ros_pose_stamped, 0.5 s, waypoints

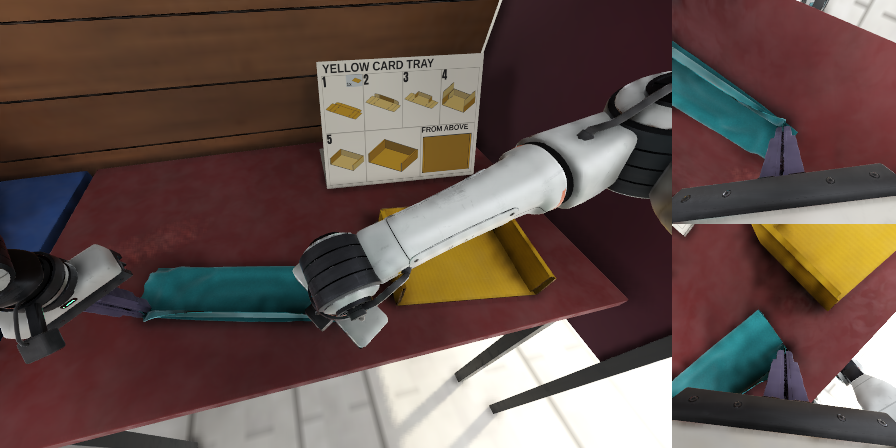R 352 -4 25, 27 0 -96, -70 -69 -19, 2. L 361 355 26, 27 -1 -96, -66 73 -20, 2. Base. Head 0 49. Camera 148 0 496, 66 0 -75, 0 -100 0
right_pose: {position: {x: 0.3524, y: -0.0037, z: 0.0255}, orientation: {x: -0.911, y: 0.389, z: -0.126, w: 0.053}}
right_gripper: {position: 0.0020}
left_pose: {position: {x: 0.3610, y: 0.3547, z: 0.0260}, orientation: {x: -0.365, y: 0.921, z: -0.057, w: 0.124}}
left_gripper: {position: 0.0020}
base: {forward: 0.0000, left: 0.0000, turn_left: 0.000}
head: {pan: -0.001, tilt: 0.850}

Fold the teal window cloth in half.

right_pose: {position: {x: 0.3997, y: -0.0029, z: 0.0719}, orientation: {x: -0.917, y: 0.389, z: -0.082, w: 0.032}}
right_gripper: {position: 0.0000}
left_pose: {position: {x: 0.4176, y: 0.3551, z: 0.0682}, orientation: {x: -0.366, y: 0.927, z: -0.034, w: 0.078}}
left_gripper: {position: 0.0015}
head: {pan: -0.002, tilt: 0.848}
